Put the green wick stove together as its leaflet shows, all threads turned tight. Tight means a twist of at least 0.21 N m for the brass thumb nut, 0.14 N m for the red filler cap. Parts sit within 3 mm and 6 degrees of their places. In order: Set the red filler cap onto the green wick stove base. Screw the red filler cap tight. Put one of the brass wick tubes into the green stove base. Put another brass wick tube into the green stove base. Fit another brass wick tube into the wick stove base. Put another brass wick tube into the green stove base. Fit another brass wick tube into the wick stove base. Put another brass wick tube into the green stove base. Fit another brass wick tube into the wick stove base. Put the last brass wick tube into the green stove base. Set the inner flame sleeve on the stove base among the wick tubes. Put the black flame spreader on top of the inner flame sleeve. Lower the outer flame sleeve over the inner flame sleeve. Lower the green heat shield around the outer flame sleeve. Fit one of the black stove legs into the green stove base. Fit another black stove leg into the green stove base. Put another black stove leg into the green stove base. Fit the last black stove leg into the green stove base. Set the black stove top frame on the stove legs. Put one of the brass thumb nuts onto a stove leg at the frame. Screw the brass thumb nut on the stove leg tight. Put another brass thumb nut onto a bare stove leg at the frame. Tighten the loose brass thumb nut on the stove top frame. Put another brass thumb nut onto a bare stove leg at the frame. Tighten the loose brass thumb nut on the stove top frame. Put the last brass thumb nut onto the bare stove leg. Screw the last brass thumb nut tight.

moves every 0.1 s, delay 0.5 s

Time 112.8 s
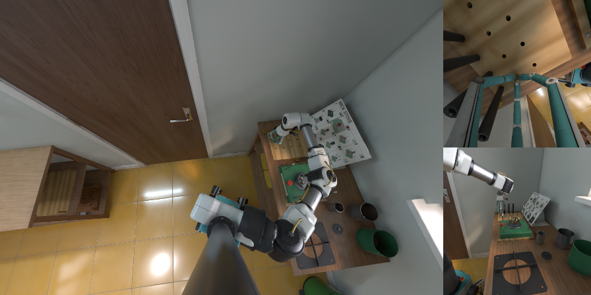C568 R600771374500600500418500442007t500489699i507504699m491506700e619688287

R499477499
R500460497
R502448493
R506441483
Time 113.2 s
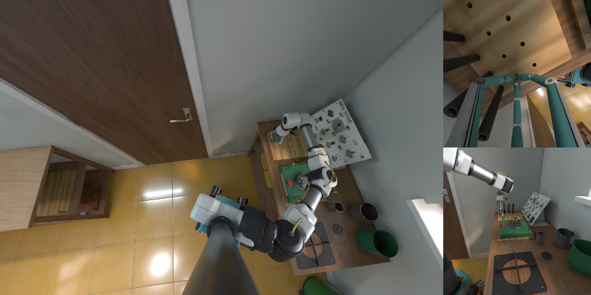C568 R600771374500600500418500442005t500490699i506504699m492505699e619688287

R511441473
R517446461499499500500
R521453452
R524463445
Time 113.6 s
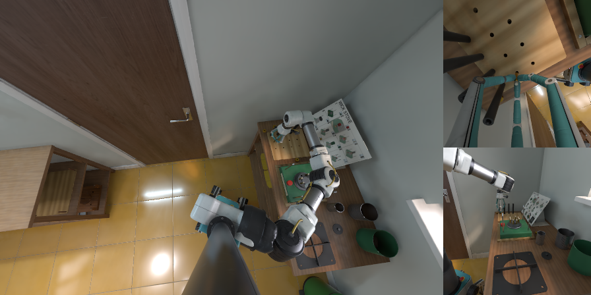C568 R601763374500600500418500442004t500490699i506503699m493505699e620686286

R525471441
R526477438
R527482437499499500500
R527486435
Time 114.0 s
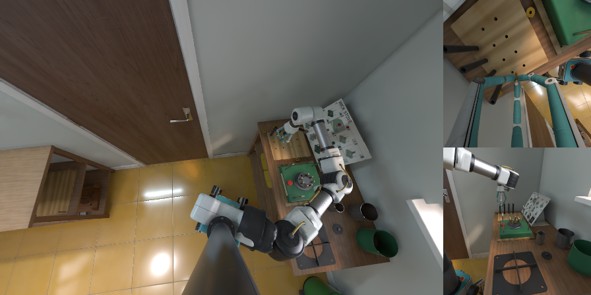C568 R605745365500600501419500442004t500490699i506503699m493505699e628679280

R527489435
R527493435
R528495435499499500500
R528498435
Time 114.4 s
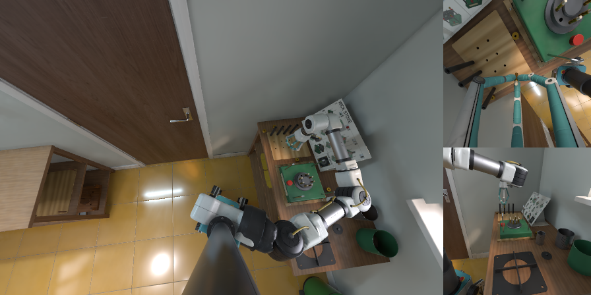C568 R613736347500600501419500442004t500490699i506503699m493505699e638675265

R526502438
R520517452
R512531469i492495496m508493496
R505536485
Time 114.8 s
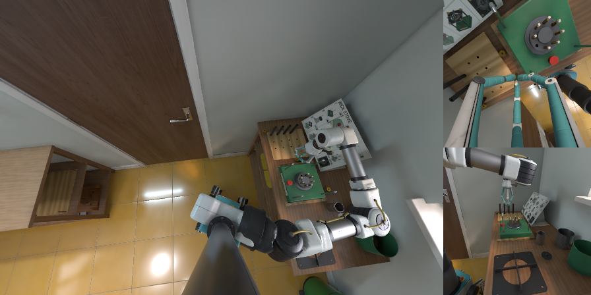C568 R623733327500600500419500441004t500490699i506503699m493505699e645671244

R501532494
R499520498500499500500
hold
hold
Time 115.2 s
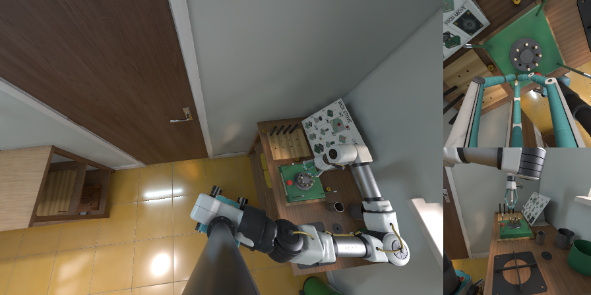C568 R632737309500600500420500440004t500490699i506503699m492504699e647665222

hold
hold
R499503500
R499506499
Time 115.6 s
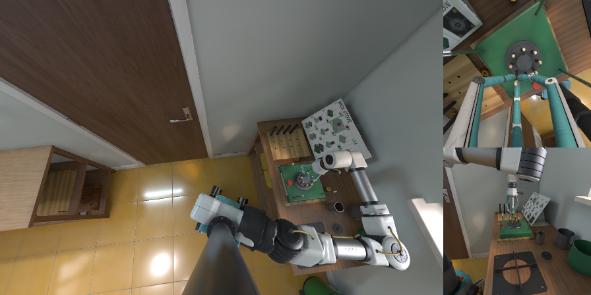C568 R632746307500600499420500440004t500490699i506503699m492504699e646666220

R499510499
R499511499
R498512499
R498513499i493494497
R499514499
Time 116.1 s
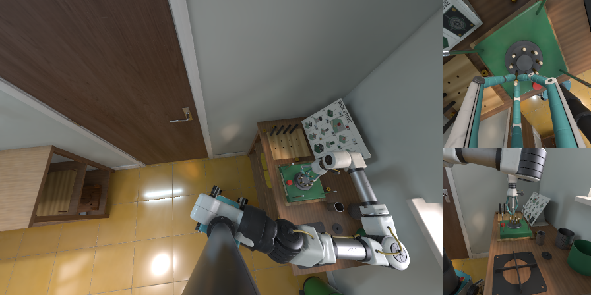C568 R632747307500600500420500440004t500490699i506503699m492504699e646667220

R499513498
R499509498
hold
hold
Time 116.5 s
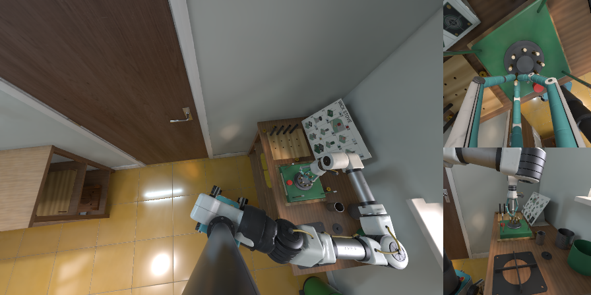C568 R632751307500600500420500440004t500490699i506503699m492504699e646667220

hold
hold
R499499500t500504499i496498499m504497499
Rt500499500i500500501m500500501
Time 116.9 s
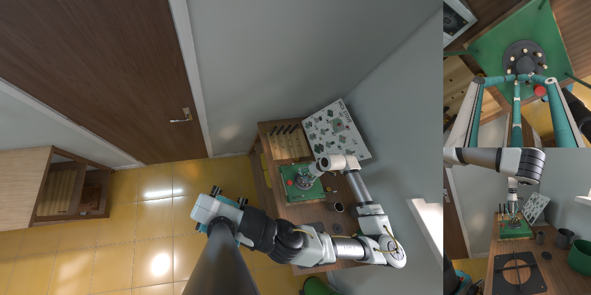C568 R632755306500600500420500440004t500490699i506503699m492504699e646669220

Ri501500500m499500500
Rt500498500i501500499m499500499
Rt500498500i502501499m498501499
hold
Ri504502500m498501500
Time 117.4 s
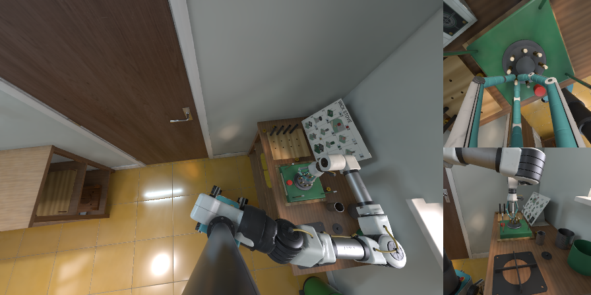C568 R632755306500600500420500440005t500489699i507503699m492504699e646669220

Ri503502500m498501500
R498493499
R498483499i501501500
R501467497i501501501m500501501
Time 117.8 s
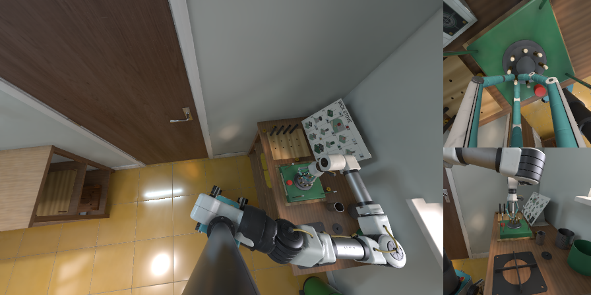C568 R632755307500600500420500440009t500487699i508504699m490505699e646669220

R505452493m500501501
R515451483t500493500i505504500m495504500
R529461470t500488500i510506500m490506500
R540476457t500484500i514508500m486508500
